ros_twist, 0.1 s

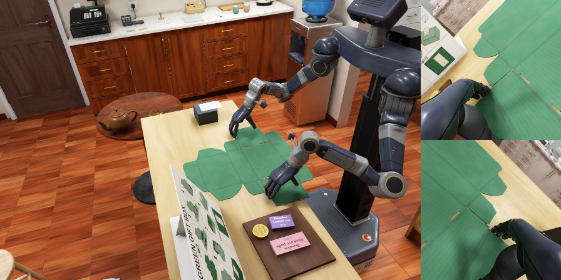R 476 -251 23, -16 0 -99, 99 1 -16, 96, tips 15 -12 123, 21 106 124, 4 106 125, -13 107 122, -28 104 102. L 507 170 24, -15 3 -99, -97 16 16, 96, tips 15 12 123, 21 -106 124, 5 -106 125, -13 -107 122, -28 -104 102. Base. Camera 1007 895 914, -23 -77 -60, -94 34 -7

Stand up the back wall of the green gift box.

right_twist: {linear: {x: -0.002, y: 0.001, z: 0.004}, angular: {x: 0.00, y: 0.00, z: 0.00}}
right_gripper: {position: 0.096}
right_thumb: {thumb_x: 0.000, thumb_y: 0.000, thumb_z: 0.000}
right_index: {index_x: 0.000, index_y: 0.000, index_z: 0.000}
right_middle: {middle_x: 0.000, middle_y: 0.000, middle_z: 0.000}
right_ring: {ring_x: 0.000, ring_y: 0.000, ring_z: 0.000}
right_little: {little_x: 0.000, little_y: 0.000, little_z: 0.000}
left_twist: {linear: {x: -0.003, y: 0.001, z: 0.004}, angular: {x: 0.00, y: 0.00, z: 0.00}}
left_gripper: {position: 0.096}
left_thumb: {thumb_x: 0.000, thumb_y: 0.000, thumb_z: 0.000}
left_index: {index_x: 0.000, index_y: 0.000, index_z: 0.000}
left_middle: {middle_x: 0.000, middle_y: 0.000, middle_z: 0.000}
left_ring: {ring_x: 0.000, ring_y: 0.000, ring_z: 0.000}
left_little: {little_x: 0.000, little_y: 0.000, little_z: 0.000}
cmd_vel: {linear: {x: 0.000, y: 0.000}, angular: {z: 0.00}}
